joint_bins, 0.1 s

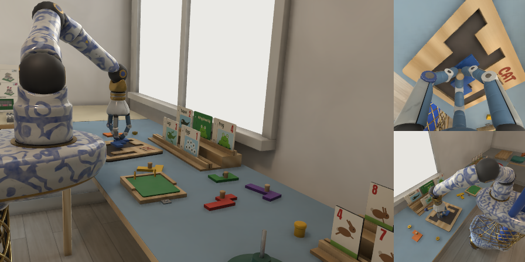R joints -79 57 -49 96 53 52 73, 409 356 789, 1 0 -100, 43 -90 0, 8, tips 0 -11 145, 11 7 146, -11 6 146. Torso joints 495. Base. Camera -138 -970 1127, 56 80 -21, 82 -56 6

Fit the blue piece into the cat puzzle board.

127 129 128 128 127 128 128 0 128 128 128 128 128 128 128 128 128 128 128 128 128
